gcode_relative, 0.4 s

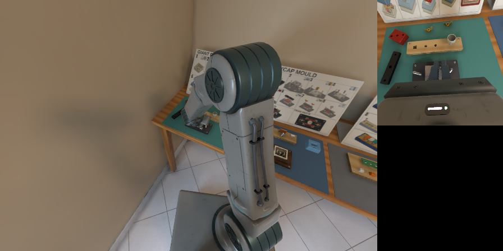R 548 148 62, 64 -25 -72, -36 -93 0, 7. Base. Camera 0 160 634, 64 8 -76, 13 -99 0

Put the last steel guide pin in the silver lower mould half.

G91 G1 X0.1 Y0.0 Z-9.8 A0.0 B0.0 C0.0 S0.5
